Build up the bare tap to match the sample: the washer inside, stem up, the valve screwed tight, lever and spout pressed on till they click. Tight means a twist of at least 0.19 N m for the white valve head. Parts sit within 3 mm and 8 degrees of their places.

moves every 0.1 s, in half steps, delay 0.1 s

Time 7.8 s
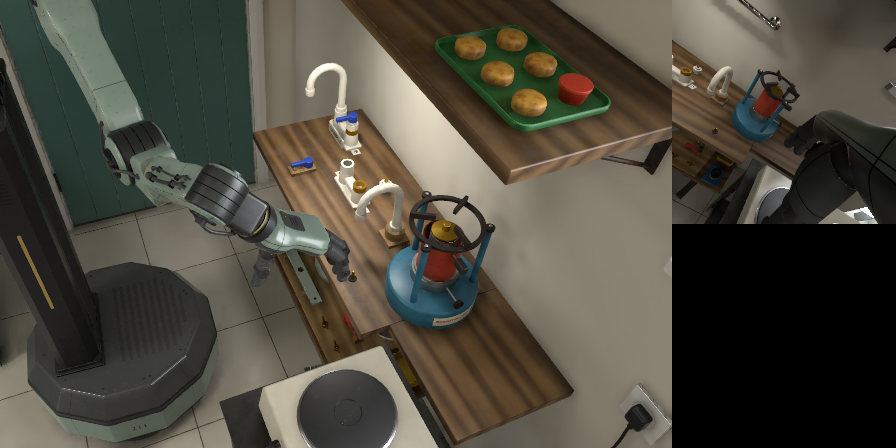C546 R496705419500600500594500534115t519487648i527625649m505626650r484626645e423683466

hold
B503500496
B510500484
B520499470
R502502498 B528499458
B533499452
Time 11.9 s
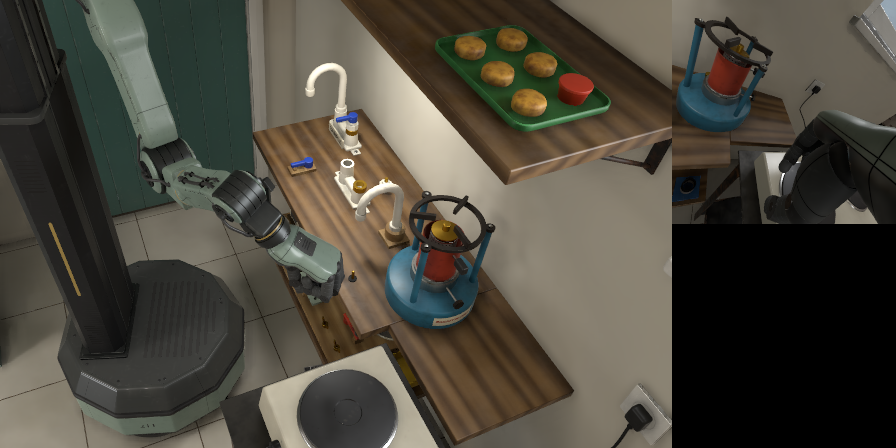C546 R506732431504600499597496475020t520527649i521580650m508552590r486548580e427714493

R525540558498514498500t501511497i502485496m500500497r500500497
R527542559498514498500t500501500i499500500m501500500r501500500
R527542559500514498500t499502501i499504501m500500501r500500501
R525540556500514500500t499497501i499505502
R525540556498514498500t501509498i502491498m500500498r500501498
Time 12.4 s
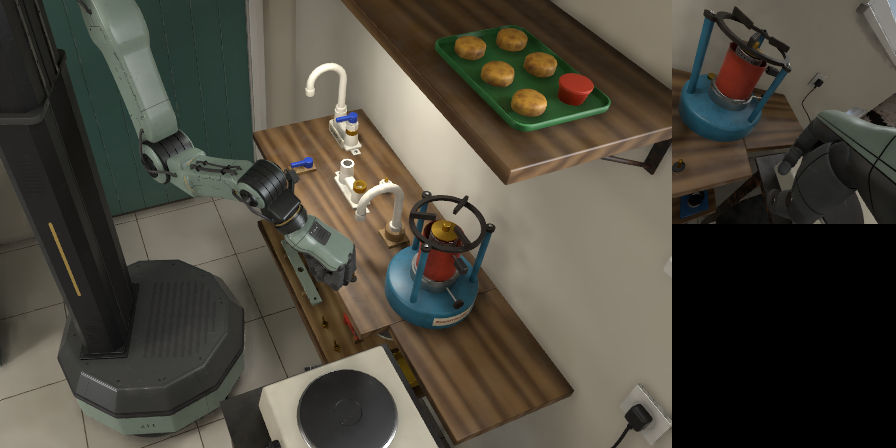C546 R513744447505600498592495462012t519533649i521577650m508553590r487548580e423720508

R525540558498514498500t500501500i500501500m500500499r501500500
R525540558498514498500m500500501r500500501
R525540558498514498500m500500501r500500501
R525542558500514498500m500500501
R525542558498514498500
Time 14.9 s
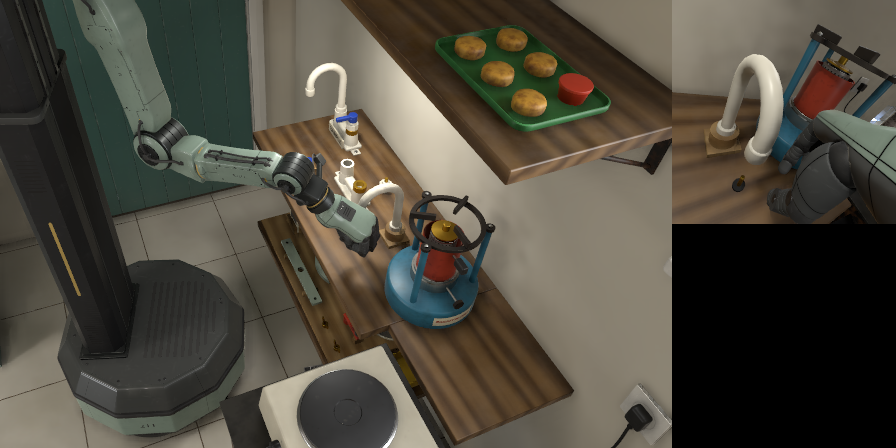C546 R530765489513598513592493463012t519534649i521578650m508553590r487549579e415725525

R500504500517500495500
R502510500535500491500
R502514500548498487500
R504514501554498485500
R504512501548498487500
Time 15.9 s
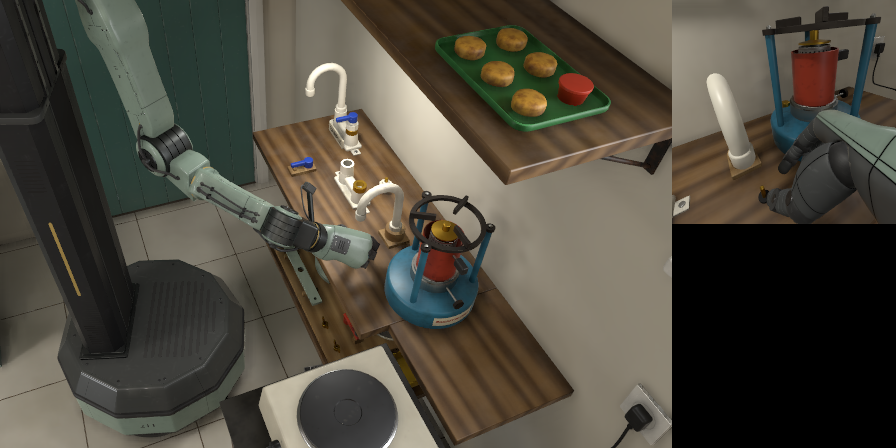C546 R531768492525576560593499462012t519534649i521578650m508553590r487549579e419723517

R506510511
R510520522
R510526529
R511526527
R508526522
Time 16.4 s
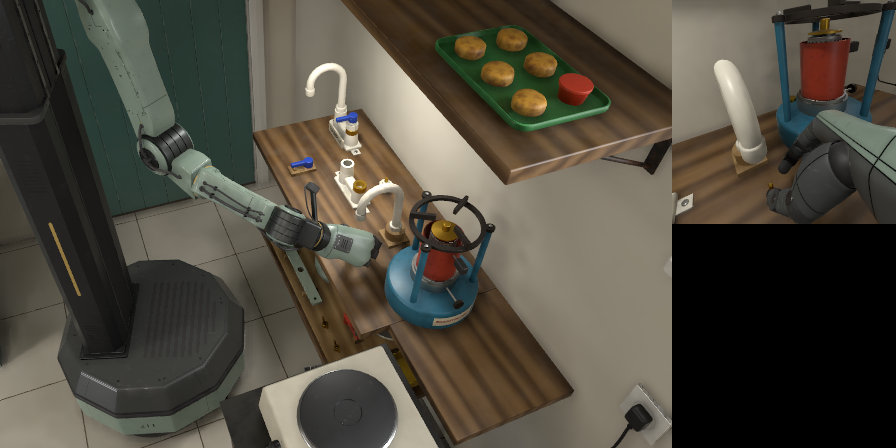C546 R533773496524577559593499462012t519534649i521578650m508553590r487549579e419723518

R507520516
R502512509
hold
hold
hold
Rt500504500i500498500
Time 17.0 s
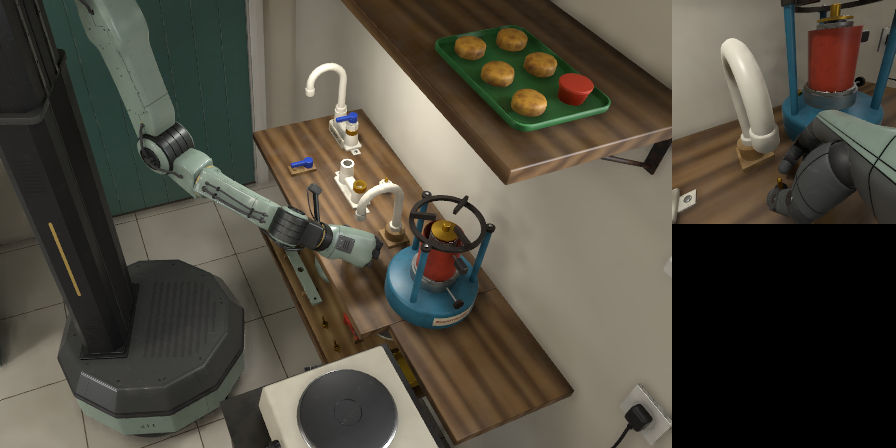C546 R534776499525577559593499462012t519534649i521578650m508553590r487549579e419723519

Rt500505500i500497500
Rt500505500i500496500
Rt500504500i500496500
Rt500504500i500496500
Rt500504500i501496500
Rt500504500i501496500
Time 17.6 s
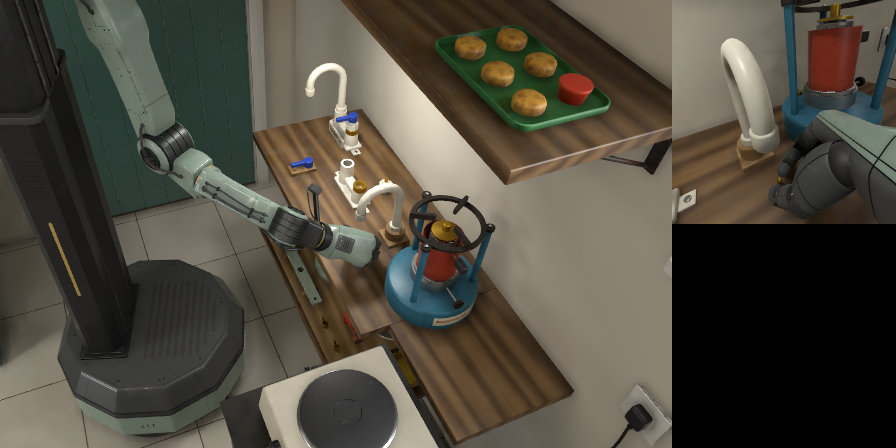C546 R534776499525577559593499462003t520541649i521573650m508553590r487549579e419723519

Rt500504500i501496500
Rt500504500i500496500
Rt500504500i500496500
Rt500502499i500499499
Rt500505498i501495498m500500498r500500498
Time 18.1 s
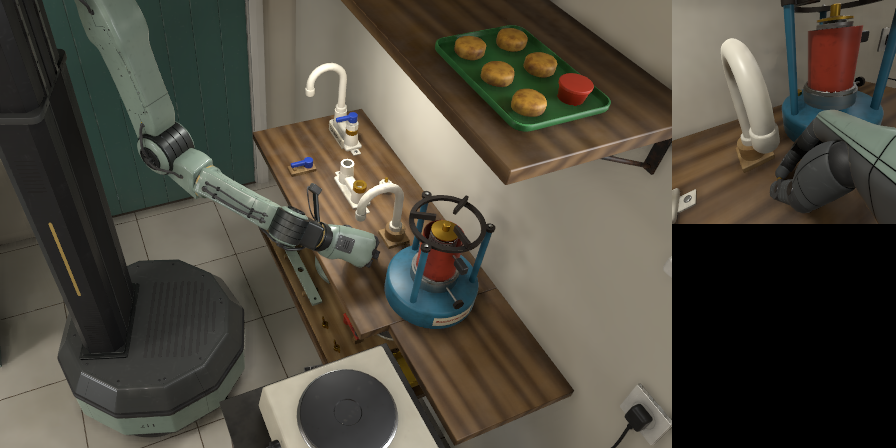C546 R534776499525577559593499462000t520545649i522568650m508553590r487549579e419723519

Rt501509497i502492497m500499496r500500496
Rt501509497i501491497
R500488500t501509497i501491497m500500496r500500497
R500468500m500500496r500500497
R485464503m500500496r500500497
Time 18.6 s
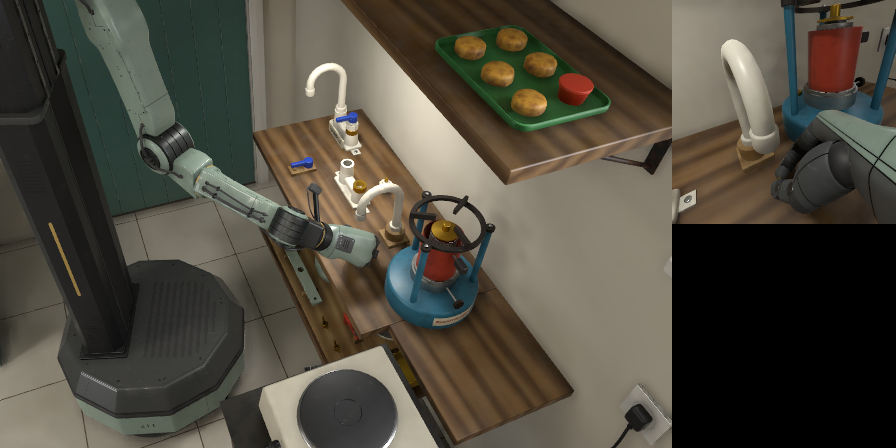C546 R534775499525577559593499462000t519546648i522567650m508552586r487549575e419723519

R458476506500502498500m500500496r500500497
R432488512499504496500m500500496r500501497
R413494525499504496500
R419490546499502496500m500500496r500501497
R443480570500502498500
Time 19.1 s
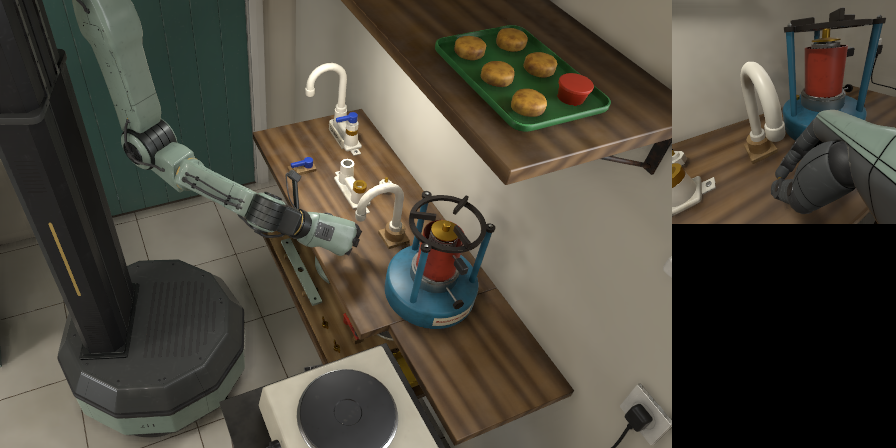C546 R521769502528577557591497460000t519546648i522567650m508552580r487550571e405726527

R474472586502500500500m500501497r500501497
R506466591
R529464588502496502500
R544464585504496503500
R553468578504496503500
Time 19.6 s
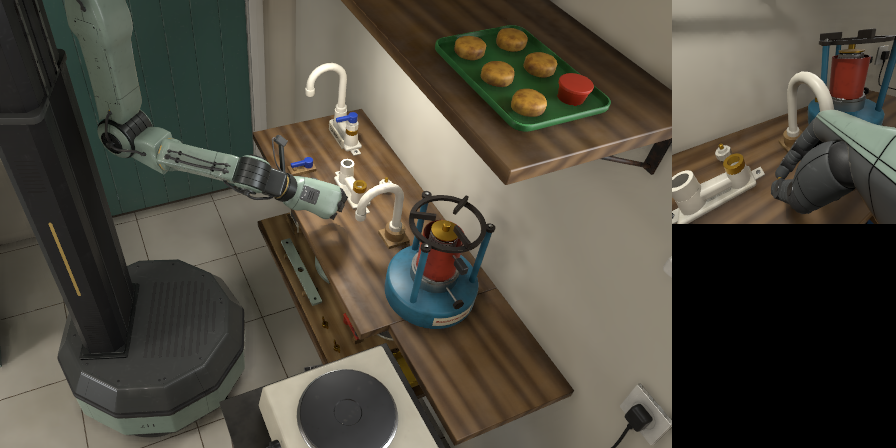C546 R516761524528577557591497460000t519547648i522567650m508553576r487551567e392727535

R559472570502496502500
R556482555502498502500
R544490536
R527496518502498500500
R511500506
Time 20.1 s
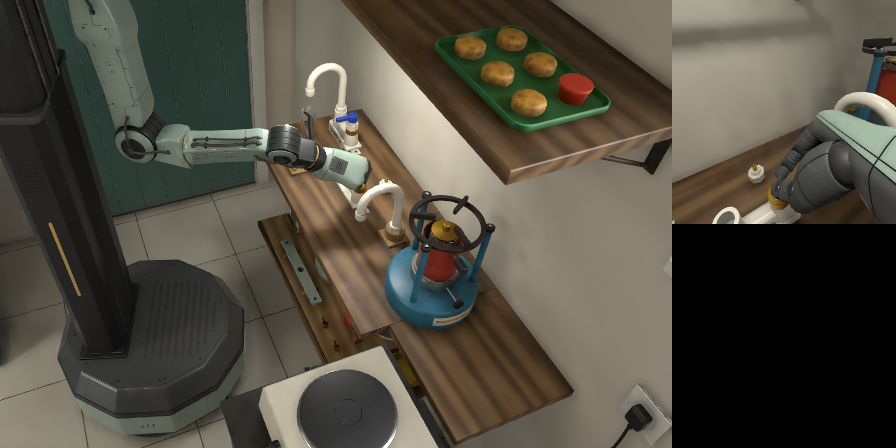C546 R530755541525577559592500462000t519547648i522567650m508553576r487551567e403726532

hold
hold
hold
hold
R498512498t501506498i501493498m500501500r499501500
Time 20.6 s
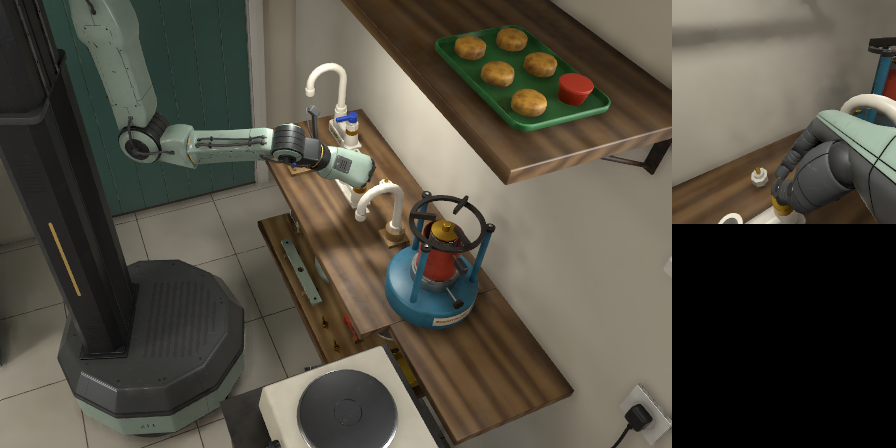C546 R532755542524577559593500462000t519547648i522567650m508553576r487551567e404726532

R496522497t502505498i501494498
R498526500t502504499i501495499r500500501
R500524500t501504499m500500502
R500524500i501496499m500499502r500499502
R500518500t500504499i500497499m500499503r500499502
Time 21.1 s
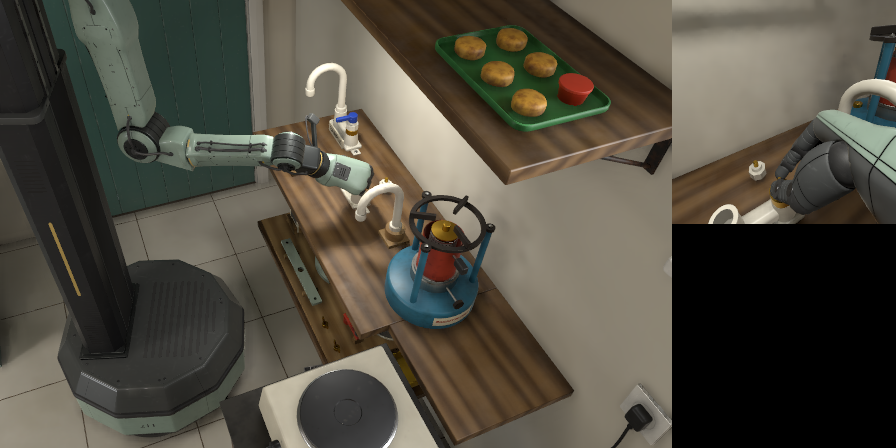C546 R531761542524577560593500463000t520545648i522567650m508554577r486551568e404726532

R498510500r500499503
Rm500500502
R500500500t501503499m500500502
Rr500500501
Rt501502499i500498499
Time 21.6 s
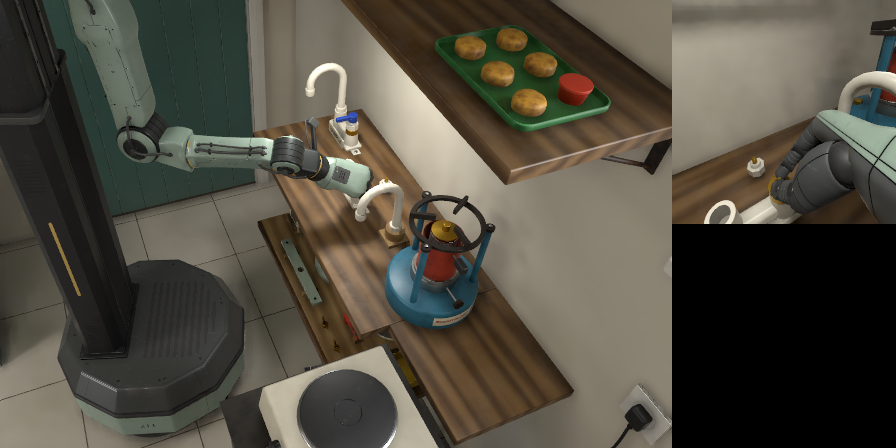C546 R531763542524577560593500462000t519545648i522568650m508553580r486550571e403726532

R500500500500498500500t500501500i500499500m500500499
R500500500500494500500t499500500i500501500r500500499
R502500500500492500500t500499500
R502500498500492502500i500501500
R500500498500494502500t501499500i500501500
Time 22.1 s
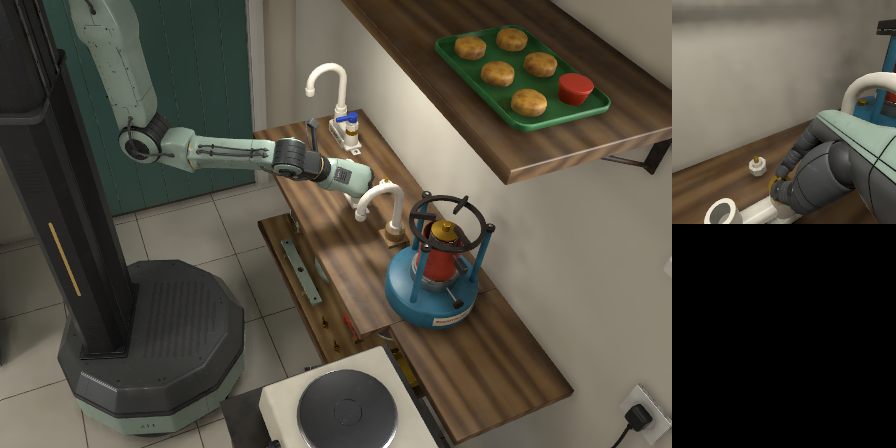C546 R531763542522577560594500467000t519544648i522569650m508553580r486550571e405726532

R500496498500494500500t500497500i499503500
R496488491t500495500i499505500m500500502r500499503
R493476482t500495500m500501504r500499506
R489468475t500496500m500502505r500499506
R488464471i500502500m500501504r500499505
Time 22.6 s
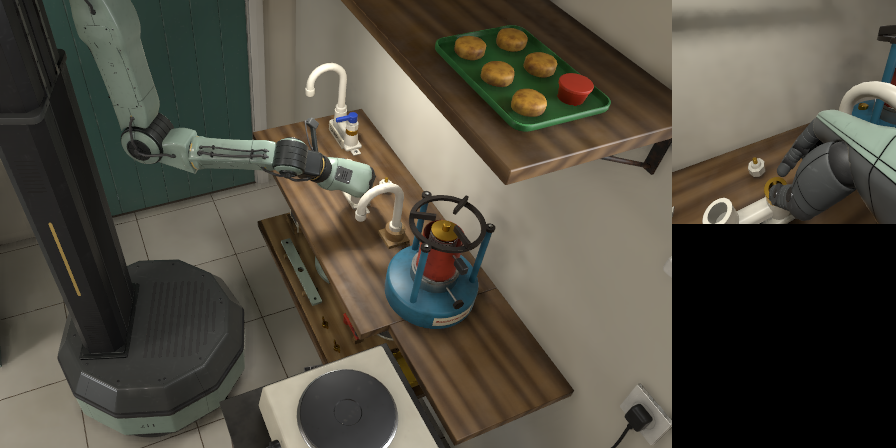C546 R530760539519577561595500470005t519539648i521574650m508554582r486549575e406726531

R491470476r500500503
R495480485m499500502r500500502
R497490493m499500502
R498496498r500500501
Rm500499502
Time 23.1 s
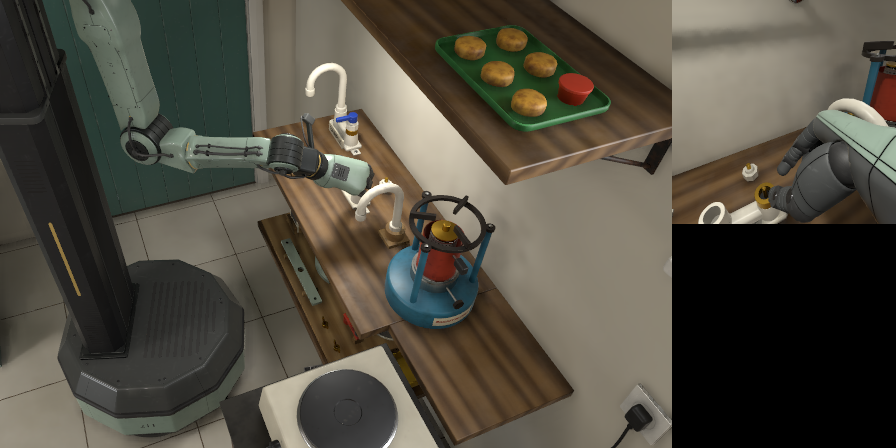C546 R528754534519577561595500470008t519538648i521575650m508554587r486549579e406726530

hold
Rm500498502
Rt500494502i500507502m500499506
Rt500479503i501521503m499505527
Rt500463502i504537502m498533552
Rt500459498i508539498m498561553
Rt501469496i507529495m501560532
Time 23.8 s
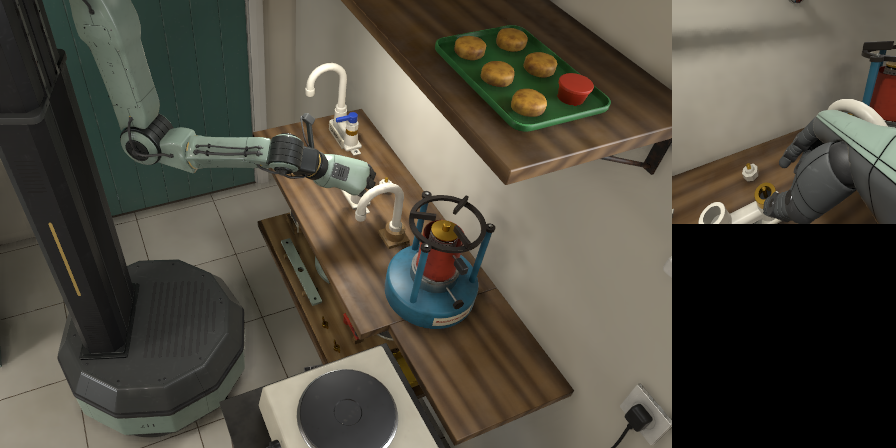C546 R528754534519577561595500470040t519519652i522596654m507558618r486549580e406726530

Ri506514496m503539510
Rt500493498m502520500
hold
hold
R510498512494484501500t500507501i500501499m500497500
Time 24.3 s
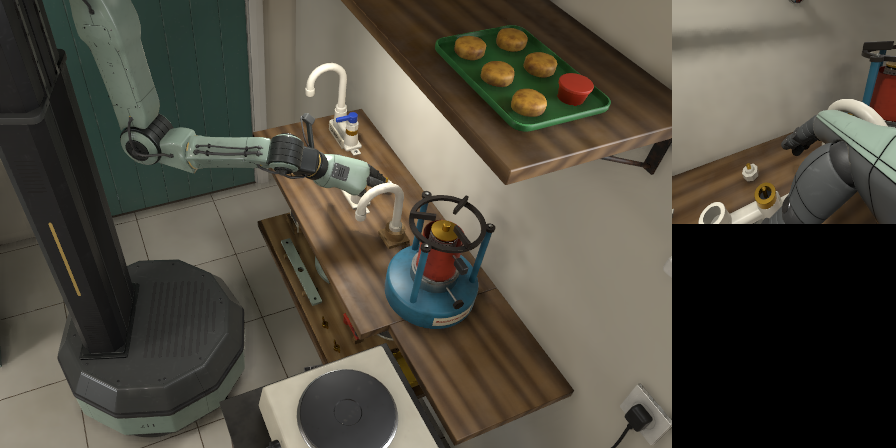C546 R528754534519577561595500470115t519487647i530620651m508624650r486549580e406726530

R520496523485466503500t500510501i500498499m500492500
R527496528481458504500t500513501i500495499m500489500
R529498528479456502500t500511500i501493498m500489500
R529498528480456500500t500511500i501492499m500489500
R527500528478454497500t500511500i500491500m500489500
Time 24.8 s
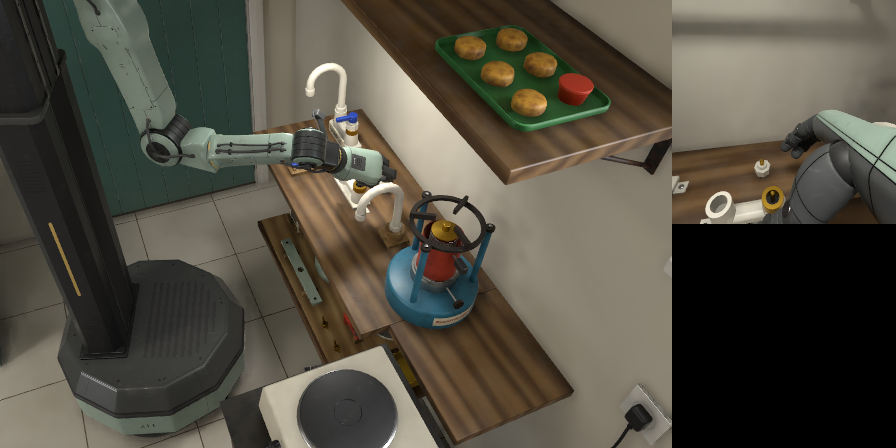C546 R533754540501585553600500499094t520501649i530614650m508614650r486549580e420724527

R526504524478454496500t500511500i500491500m500489500
R528506524480456496500t500511500i500490500m500489500
R528508524481456494500t500510500i500489500m500489500
R526512524480456490500t500503500i500490500m500495500
R524514521482456488500t500502500i500495500m500495500
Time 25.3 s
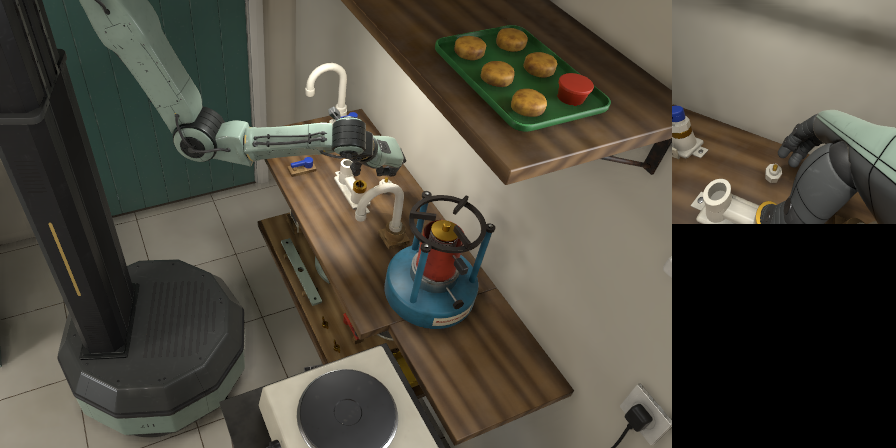C546 R539755546485594532591500542062t520517649i531599650m508597650r486549580e439717526

R524514521484454487500t500497500i500499500m501500500
R527516520485454485500t500502500i500499500m500498500r500500499
R524520521485456485500t499500500m500499500r500499500
R522522521485456483500t500501500i500499500m500499500r500500501
R522522521488458481500t500504500i500498500m500498500r500500499
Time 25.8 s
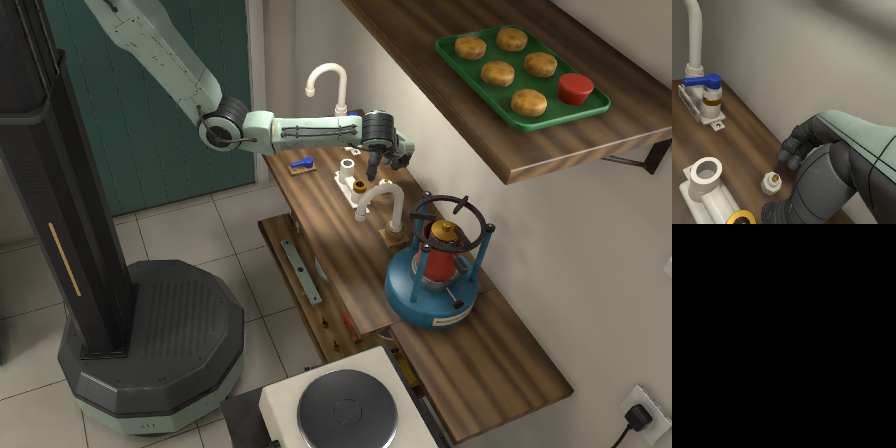C546 R547760551488599510564500577055t519519649i531593650m508593650r486548579e452710527

R519520518491462484500t500501500i500499500m500499500r500501500
R513516515494470489500t500503500i500499500m500499500
R509510508497484493500t500501500r500500501
Rt500501500
R498498500500500498500t500499500
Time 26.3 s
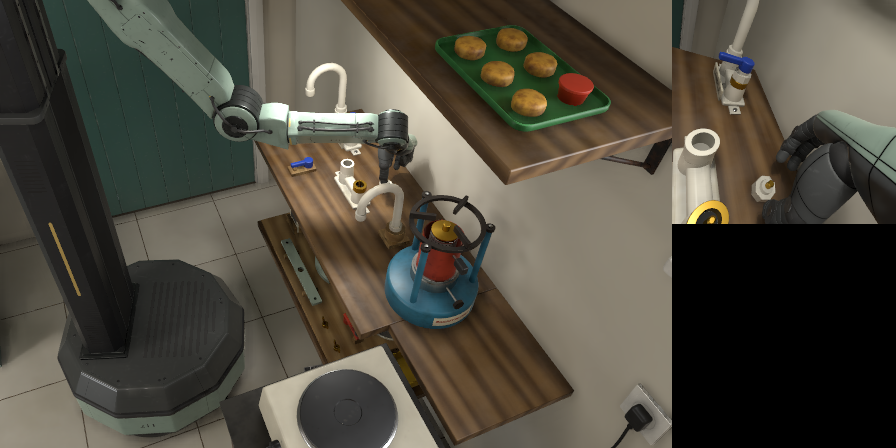C546 R552766555499600500538500593051t519521649i531592650m508591650r486549580e459705530

R498498500
hold
R500504500t500502500i500498500m500499500
R500518502t500502500i500499500
R497532504t500504500i500498500m500498500r500500498
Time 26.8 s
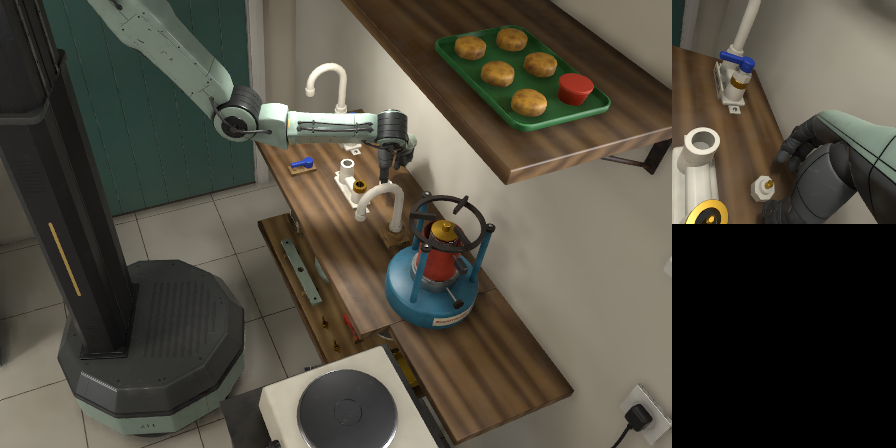C546 R551766555500600500538500593052t519521649i531591650m508591650r486549580e459706530

R495538503t500502500i500498500m500498500r500499500
R498538502t500503500r500500499
R500534500t500501500r500500501
R500528500t500503500i500499500m500499500r500501500
R498516500t500499500r500500501
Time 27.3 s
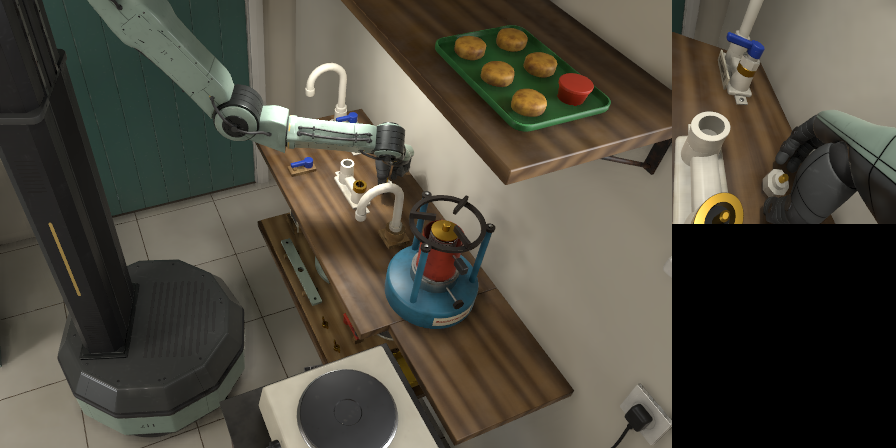C546 R551775556500600500538500593045t520524649i531589650m508589650r486548579e460705530

Rt500499500
hold
hold
R502500502t500502500i500498500m500499500
Rt500505500i500495500m500496500
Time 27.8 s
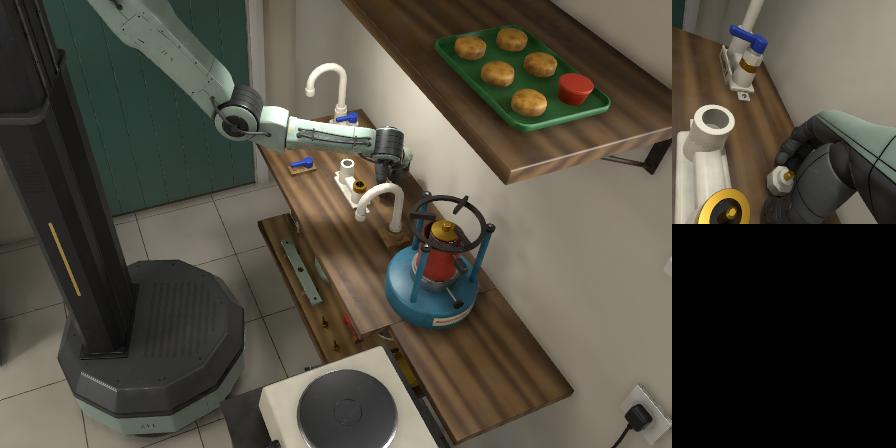C546 R551777556500600500538500593045t519524649i531588650m508588650r486548580e459705530

Rm500496500
R500498500t500505500i500495500m500496500
Rt500504500i500495500m500496500
Rt500504500i500495500m500496500
Rt500505500i500495500m500496500
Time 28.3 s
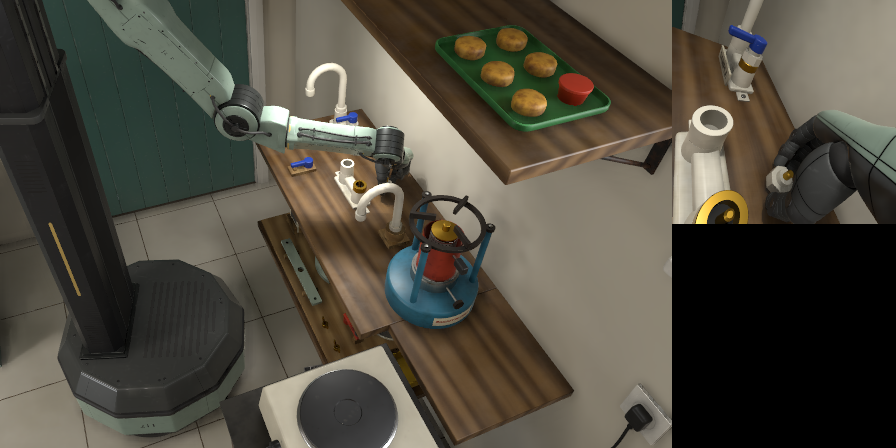C546 R551777556500600500538500593032t520530649i531580650m508582650r486548580e460705530

Rt500500499i500499500m500496500
Rt500499500m500496501
R500490500t500506499i500497499m500499500e500490500
R500474500t501516497i499492498m500496498r500500497e500474500
R500458500t501520495i499491498m500495497r500500496e500462500
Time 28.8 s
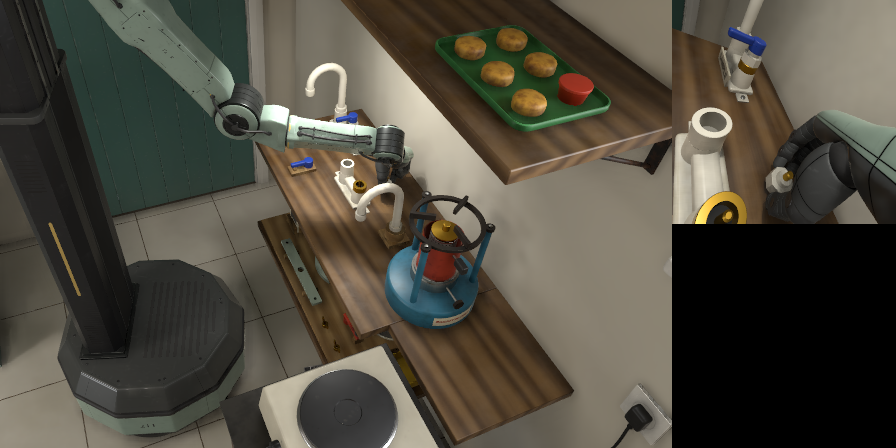C546 R551776556500600500538500593029t519531649i531579650m508579650r486548580e460705530

R498452500m500493497e498460500
R498450500t502517496i499491498m500492497r500500496e498460500
R500456500i498490497e500458500
R500468500r500500497e504456501
R500486500t503518495r500501497e504470501
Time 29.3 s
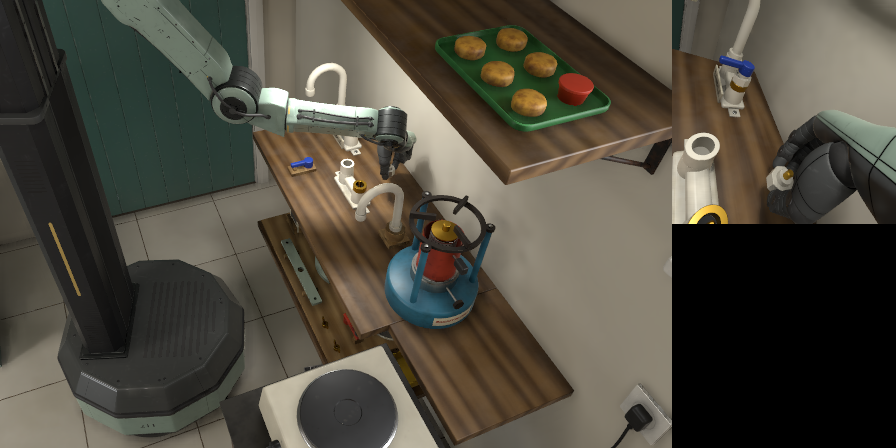C546 R551763556500600500538500593026t519533649i531578650m508579650r486548574e459694530

Rt503519495m499491497r500501497
Rr500501497
Ri499490497r500501497
Rt503520494i499489497
R498498500r500501498
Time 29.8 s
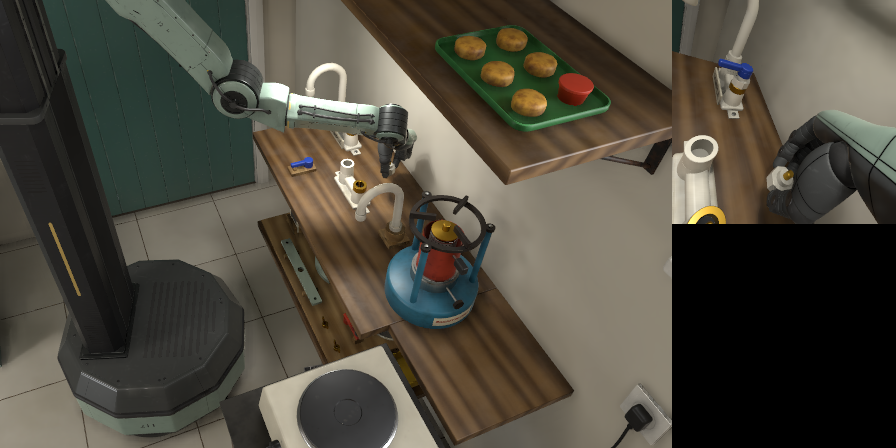C546 R551762556500600500538500593026t519533649i531578650m507579650r486550569e460690530

R487494493500496500500t503521494m500491496r500502498
R473488482500490500500
R457480471500486500500
R446474464500482500500t503523493i498488496m500490496
R443476461500480502500
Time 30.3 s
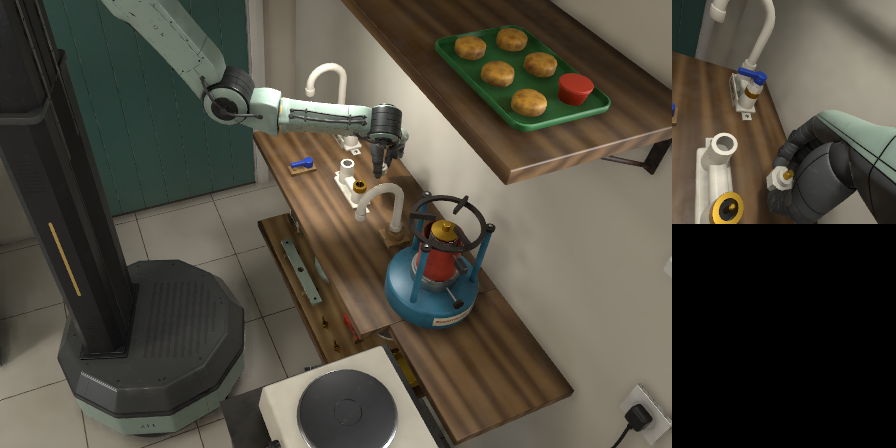C546 R544759551501600500530500595026t519533649i531578650m508579649r486552567e455693528

R446480464500480502500
R459490471500484502500i498488497
R472496480500490502500
R484500490
R496500497500498502500
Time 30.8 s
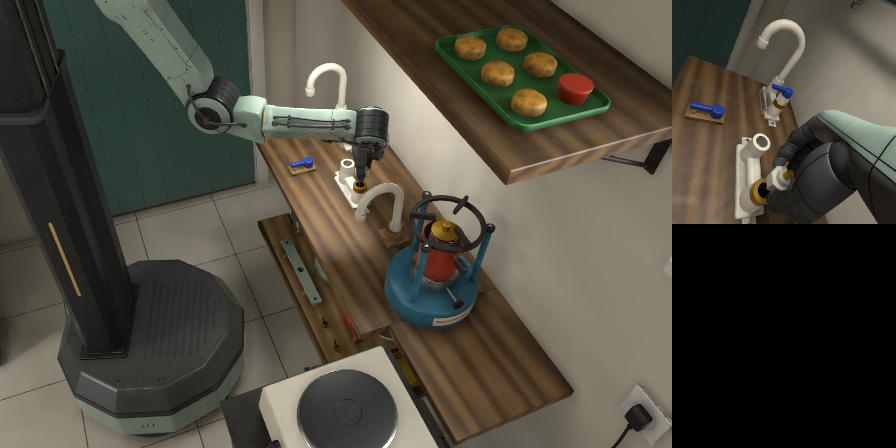C546 R532755543501600500517500599026t519533649i531578650m508579649r486552567e447698525

hold
hold
hold
R500510498500500502500
R500522498502500502500
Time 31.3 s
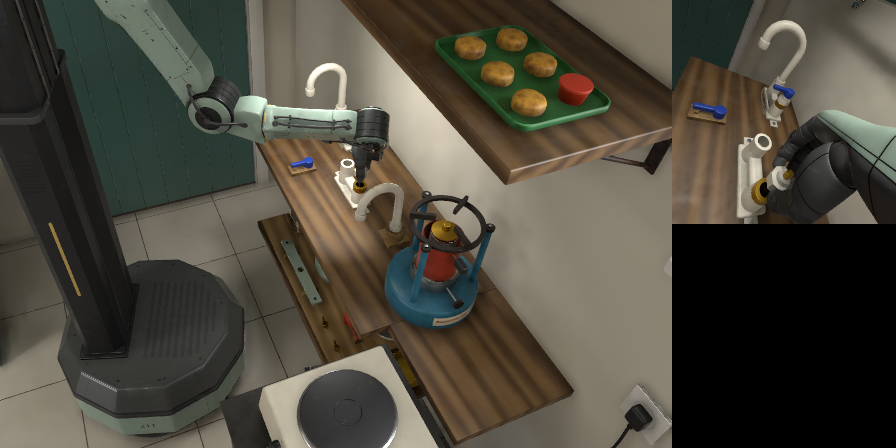C546 R532756543500600500516500599026t519533649i531578650m508579649r486552567e447698525

R502528498
R502526498
R500518500
R500512500
hold
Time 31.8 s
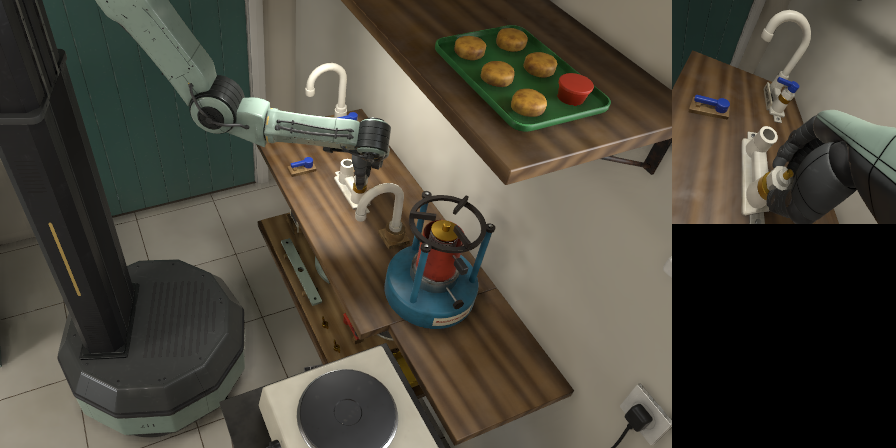C546 R533761543499600501516499599026t520533649i531578650m508579649r486552567e449697525

R500508500
hold
hold
R498504502
R498500500
